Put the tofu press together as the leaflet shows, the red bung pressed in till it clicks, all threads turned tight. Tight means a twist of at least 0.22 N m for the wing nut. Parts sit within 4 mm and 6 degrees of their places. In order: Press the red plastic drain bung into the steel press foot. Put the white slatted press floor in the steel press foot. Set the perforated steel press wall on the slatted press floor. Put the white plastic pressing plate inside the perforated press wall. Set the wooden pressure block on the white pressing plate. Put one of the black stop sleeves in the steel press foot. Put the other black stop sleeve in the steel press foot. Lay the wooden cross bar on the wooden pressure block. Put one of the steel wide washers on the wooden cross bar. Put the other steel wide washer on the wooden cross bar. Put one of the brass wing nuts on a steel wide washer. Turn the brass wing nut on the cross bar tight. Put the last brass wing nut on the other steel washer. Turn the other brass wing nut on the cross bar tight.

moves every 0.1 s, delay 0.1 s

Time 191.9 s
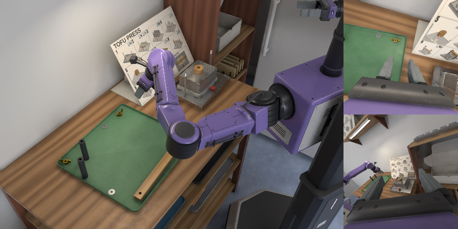C545 R634670575401507515516517597094e750709531 L471726508461588525554500584040e511687414

L450506450500492500500e515490479
L449505450500491500500e512492484
L449505450500491501500e510495487
L449505450500491501500e507497491
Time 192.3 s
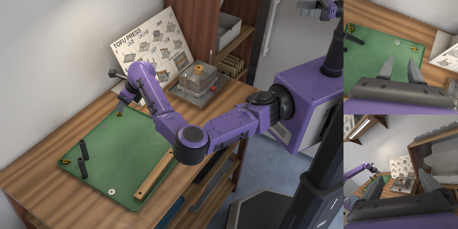C545 R634670576401507515516517597094e750709531 L454728491459589521545499589040e516684406

L450506450499492500500e504498495
L450505450500492500500
L450505451500491500500
L450505452500491501500
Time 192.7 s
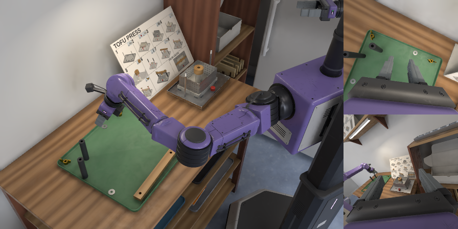C545 R634670576401507515516517597094e750709531 L436730474457589517536499593040e518683404

L455505456499492501500
L462504463499494501500
L476502476500496501500
L488501489
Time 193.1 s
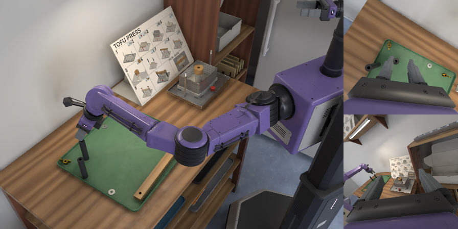C545 R633670575401507515516517597094e750709531 L421731460455589513528500596040e516685406

L497500497500499500500
hold
hold
hold
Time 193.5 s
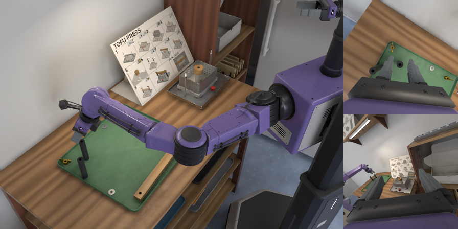C545 R634670576401507515516517597094e750709531 L420731458455589513527500596040e516685407

L500509501
L501517502
L501525502
L500526501
L500522500
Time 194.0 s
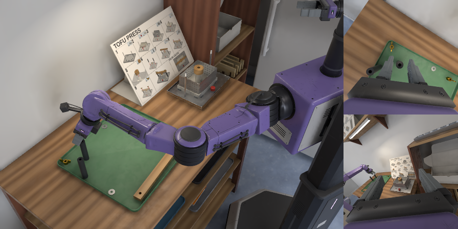C545 R634670576401507515516517597094e750709531 L420736459455589512526500596040e515686407

L500516500
hold
hold
L500501500
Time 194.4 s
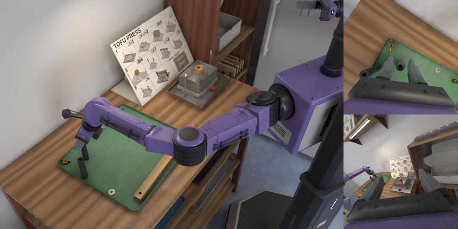C545 R633670576401507515516517597094e750709531 L420742458455589512526500596040e515686407

hold
L500500500500500500460
hold
hold
hold
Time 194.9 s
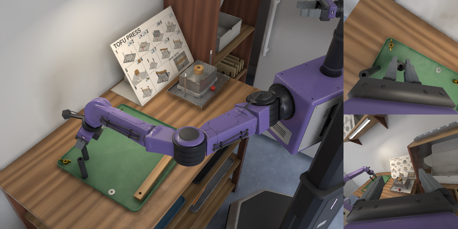C545 R633670576401507515516517597094e750709531 L420743458455589512526500596021e515686407

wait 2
L506488506500502500500
L514477514500505500500e505492495
L527473527500507500500
L538477538500509500500
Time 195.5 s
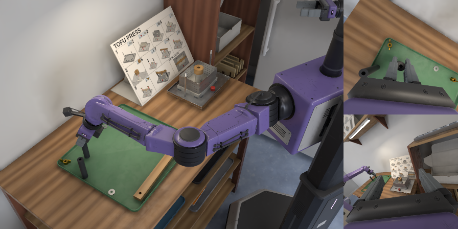C545 R633670575401507515516517597094e750709531 L421740460455588514528500596021e516686407

L545481547500509500500
L547483549500509500500
L548484550500509499500
L549484550500509499500
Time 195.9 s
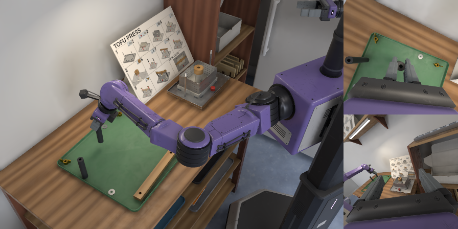C545 R634670576401507515516517597094e750709531 L435732474456588518538500592021e518683404

L549484550500509499500
L549484550500509500500e492500511
L548484550500509500500
L549484550500509500500
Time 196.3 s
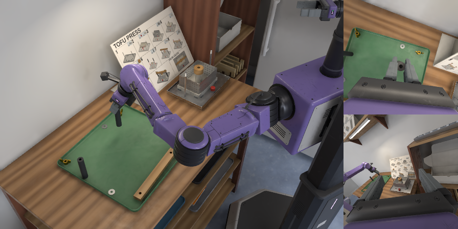C545 R634670576401507515516517597094e750709531 L452727491459588522548500588021e516684406

L548484549500509499500
L548483549500510500500
L548484549500510500500
L548484549500509500500
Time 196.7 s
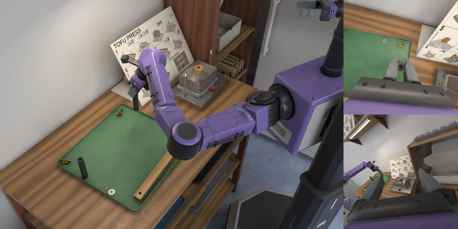C545 R633670576401507515516517597094e750709531 L468721508462589526557500582021e511686414

L548484549500509500500
L548483550501509500500
L549483550501509500500e487511551
L549484549500509500500e489511556
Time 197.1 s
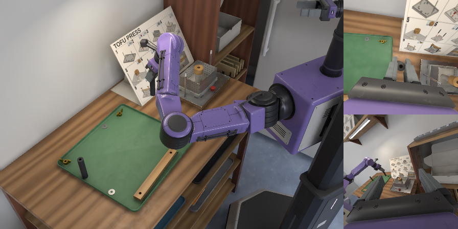C545 R633670576401507515516517597094e750709531 L485716525464588530566501576021e506690427

L549484549500509500500
L548484549500509499500
L548484549500509500500
L549484549500509500500
